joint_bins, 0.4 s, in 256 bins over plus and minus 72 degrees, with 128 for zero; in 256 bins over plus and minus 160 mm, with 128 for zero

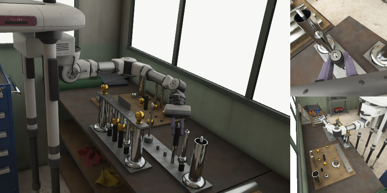R joints -8 87 90 98 62 55 45, 544 -473 988, -41 -58 -70, -82 58 1, 24. Torso joints 683. Base. Camera -270 -1229 1563, 59 72 -36, 79 -60 9

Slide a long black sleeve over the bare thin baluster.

129 118 137 125 135 121 135 0 128 128 128 128
